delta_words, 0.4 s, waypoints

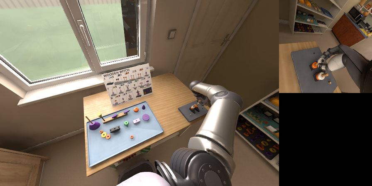R 484 615 437, 11 98 17, 81 1 -59, 17, tips 12 23 105, 20 52 106, 5 54 104, -8 35 51. Base. Head -23 49. Camera 720, 0 75 66, 100 0 0

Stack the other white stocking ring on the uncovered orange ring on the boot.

R left 1 down 34 tipaway 0 close 15t501504500i500496499m500499500r500499500 B500500499 E500500
